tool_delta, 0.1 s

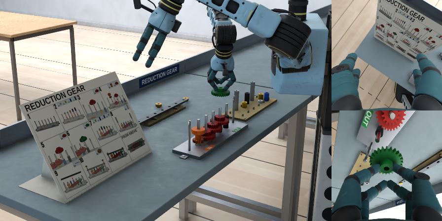R 201 566 1873, -2 94 35, -100 -1 -4, 18, tips 19 -18 130, 19 17 130, -19 7 127, -19 -5 127. L -59 331 1389, -47 88 1, 3 0 100, 112, tips 19 66 131, 19 -66 131, -19 -66 131, -19 66 131. Base. Camera 733, 0 34 94, 100 0 0

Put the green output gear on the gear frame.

R532481500501501503485t500515495i500478490m500489495r500510495 L500500500500500500500 B500500500
